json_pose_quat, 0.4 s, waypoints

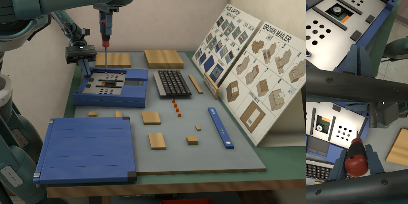R 359 135 202, -1 0 -100, -32 95 0, 33. L 283 107 49, 14 -82 -56, -99 -16 -1, 3. Base. Camera 151 -1304 506, 25 90 -37, 97 -25 3
{"right": {"position": [0.359, 0.135, 0.202], "rotation": [0.005, 0.163, -0.987, 0.001], "gripper": 0.033}, "left": {"position": [0.283, 0.107, 0.049], "rotation": [0.301, 0.673, -0.573, 0.358], "gripper": 0.003}, "base": [0.000, 0.000, 0.000]}

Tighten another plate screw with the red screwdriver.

{"right": {"position": [0.358, 0.135, 0.199], "rotation": [0.007, -0.315, -0.949, -0.001], "gripper": 0.018}, "left": {"position": [0.283, 0.109, 0.043], "rotation": [0.299, 0.677, -0.574, 0.351], "gripper": 0.007}}
